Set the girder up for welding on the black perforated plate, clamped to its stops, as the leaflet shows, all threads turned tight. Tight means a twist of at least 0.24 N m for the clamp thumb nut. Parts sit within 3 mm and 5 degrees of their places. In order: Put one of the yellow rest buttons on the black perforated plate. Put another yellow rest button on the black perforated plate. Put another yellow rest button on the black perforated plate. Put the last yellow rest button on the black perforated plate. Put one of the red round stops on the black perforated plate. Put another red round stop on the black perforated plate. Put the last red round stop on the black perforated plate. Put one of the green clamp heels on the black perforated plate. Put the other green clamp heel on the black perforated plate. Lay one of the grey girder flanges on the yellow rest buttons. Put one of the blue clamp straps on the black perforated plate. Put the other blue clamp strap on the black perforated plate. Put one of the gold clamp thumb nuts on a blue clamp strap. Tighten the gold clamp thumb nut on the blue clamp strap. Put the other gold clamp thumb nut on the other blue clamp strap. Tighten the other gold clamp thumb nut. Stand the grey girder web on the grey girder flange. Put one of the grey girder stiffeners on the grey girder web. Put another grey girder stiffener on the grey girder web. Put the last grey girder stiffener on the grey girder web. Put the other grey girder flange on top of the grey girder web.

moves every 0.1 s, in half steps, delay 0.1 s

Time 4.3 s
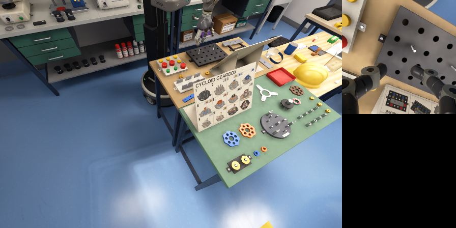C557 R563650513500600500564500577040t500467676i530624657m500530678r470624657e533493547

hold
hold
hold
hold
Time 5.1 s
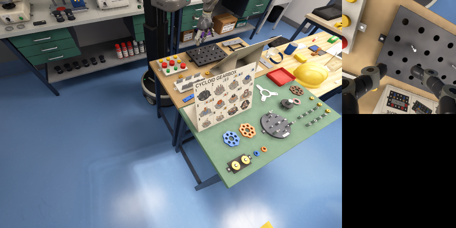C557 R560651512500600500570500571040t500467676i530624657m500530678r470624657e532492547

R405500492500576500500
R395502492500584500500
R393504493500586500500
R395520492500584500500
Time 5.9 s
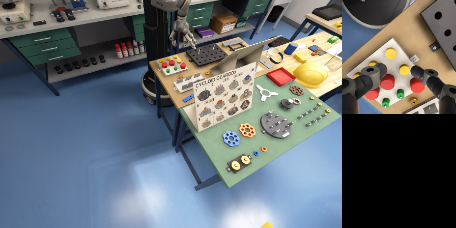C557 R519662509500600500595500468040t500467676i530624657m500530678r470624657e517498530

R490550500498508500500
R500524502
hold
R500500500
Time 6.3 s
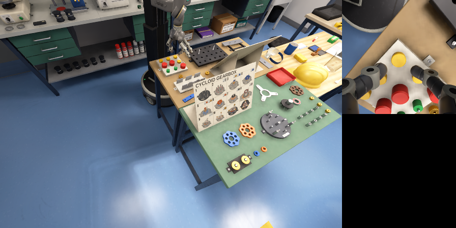C557 R517671509500600500592500461040t500467676i530624657m500530678r470624657e515504522

R500500498500500500500
hold
hold
R500512502
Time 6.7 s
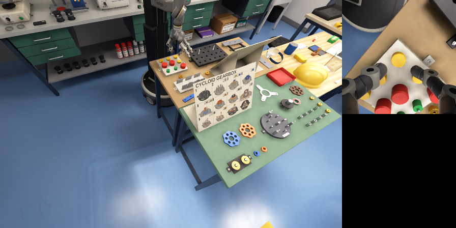C557 R517671509500600500592500461040t500467676i530624657m500530678r470624657e515504522

R500524502
R498532502
R498534500
R500528500500498500500
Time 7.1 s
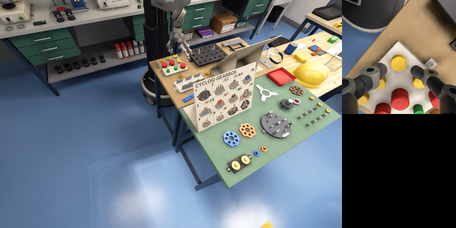C557 R517676510500600500592500461040t500467676i530624657m500530678r470624657e514510516

R500522500
R500514500500500500500
R500508500
hold
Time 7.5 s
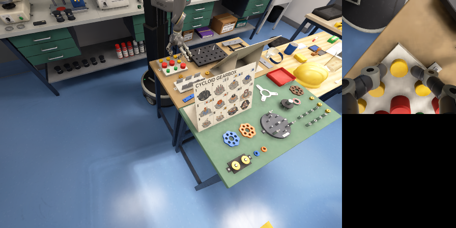C557 R517680509500600500592500461040t500467676i530624657m500530678r470624657e514512514

hold
R500504502
R500500502
hold
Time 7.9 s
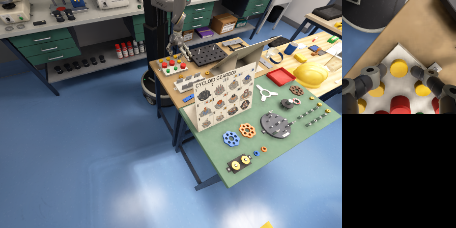C557 R517680510500600500592500461040t500467676i530624657m500530678r470624657e515512514

R500500502
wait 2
Rt500504500m500496500
Rt500505500m500495500
Rt500505500m500495500
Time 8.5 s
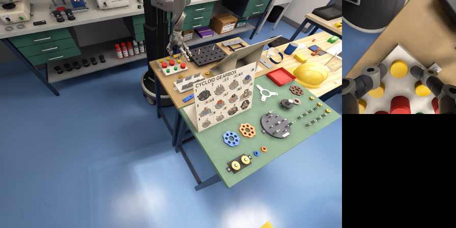C557 R517680510500600500592500461035t500470676i530624657m500528678r470624657e514512514

Rt500505500m500495500
Rt500505500m500495500
Rt500502500m500499500
Rt500504499i500499501m500493498r500498501
Rt500509497i500493506m500486495r500493506
R500500500t500513495m500480492r500492506
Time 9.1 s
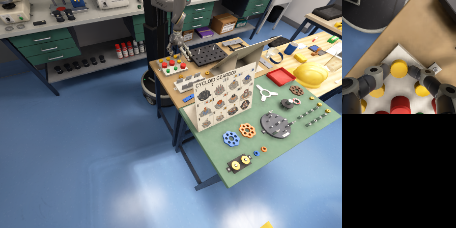C557 R517680510500600500592500461028t500473676i530624658m500524678r470623658e514512514

R500494500i500492506m500482493r500492506
R500484500t500513496i500492506m500481494r500492506
R500472500i500492506r500492505
R502462502i500492505r500492505
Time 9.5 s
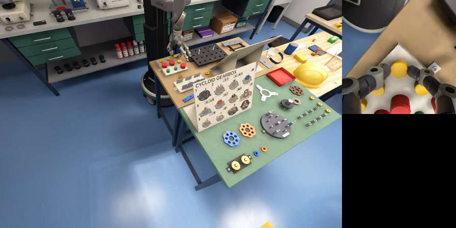C557 R517678510500600500592500461026t500474676i530614666m500523678r470613666e514509517

R517448503500504500500i500492505m500481493r500492505
R536436505500506500500i500492505r500492504
R565442512500512500500i500492505r500492504
R591456515500518500500i500493504r500493504e571470572
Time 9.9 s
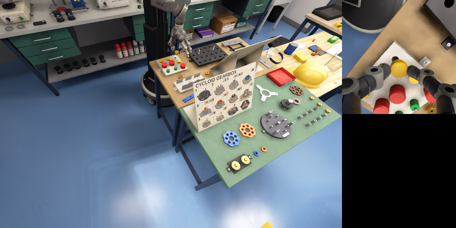C557 R520667510500600500591500459026t500474676i530605671m500523678r470604671e519501527

R605472516500520502500e568484558
R609482517502520502500r500495503e562494547
R612488519502522500500e563502543
R614494518500522500500e567508542
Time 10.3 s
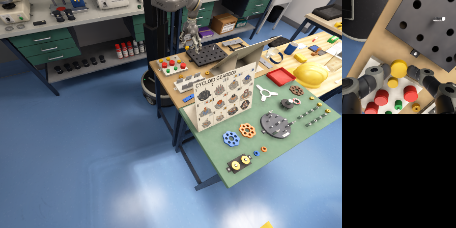C557 R542660514500600500584501446026t500474676i530599675m500523678r470597675e534496541

R614500520500522500500e569514541
R614504520500520498500
R612508519500520498500i500498500
R609514517500522498500
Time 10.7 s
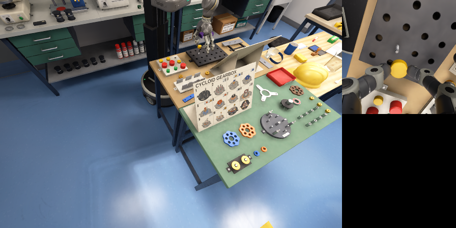C557 R567660518499600500574501433026t500474676i530598675m500523678r470595676e549499550

R605528518500520498500i500498501
R595538516500518498500
R563542510500512498500
R531540504500506498500
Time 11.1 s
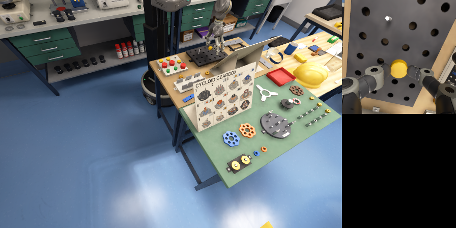C557 R592667522499600500562501421026t500474676i530596676m500523678r470595676e567510556

R509524502
R502508500
hold
hold
